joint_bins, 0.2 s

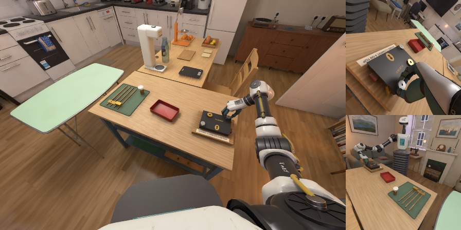R joints 38 38 65 69 -102 -82, 489 -431 840, 0 0 -100, 25 97 0, 19, tips 16 30 124, 24 64 125, 6 63 125, -10 43 56, -22 42 51. Torso joints 331. Base. Head -8 49. Camera 91 -16 1425, 61 -8 -78, -13 -99 0

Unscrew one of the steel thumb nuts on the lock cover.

138 124 116 120 118 111 45 128 120 130 129 133 129 128 132 129 128 128 128 128 128 128 128 128 128 128 128 128
